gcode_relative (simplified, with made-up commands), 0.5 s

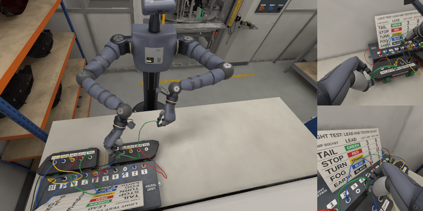R 728 -210 198, 46 21 -86, 52 -85 7, 1, tips 14 36 124, 16 57 126, 7 45 63, -10 43 56, -22 41 51. L 561 4 197, 8 -49 -87, -98 -17 0, 1, tips 14 -35 124, 16 -58 126, 7 -45 63, -10 -43 56, -22 -41 51. Base. Camera 966 -74 908, -60 10 -79, 8 99 6

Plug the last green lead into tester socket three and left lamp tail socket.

T1 G91 G1 X31.2 Y17.0 Z-45.9 A6.7 B-3.4 C-3.9 S0.0
T1 M100 (thumb) 0.0 1.6 -0.2
T1 M100 (index) 0.0 -2.0 -1.0
T1 M100 (ring) 0.5 1.6 -0.8
T2 G91 G1 X41.3 Y-16.9 Z-13.8 A-6.3 B-1.0 C0.6 S0.0
T2 M100 (thumb) 1.2 -6.7 -3.2
T2 M100 (index) 1.4 6.8 -3.8
